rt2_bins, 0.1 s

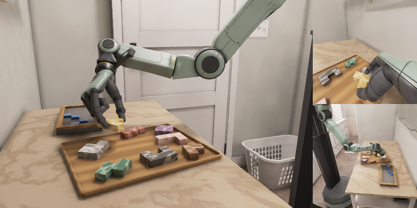R 623 185 82, -42 29 -86, 54 84 2, 31, tips 19 21 149, 19 88 150, 8 53 77, -13 50 69. Base. Camera 455 892 316, 5 -97 -25, -100 -5 -1

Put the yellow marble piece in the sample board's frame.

0 133 121 129 128 128 113 220 128 128 128 128 128 128 128 128 128 128 129 127 128 128 128
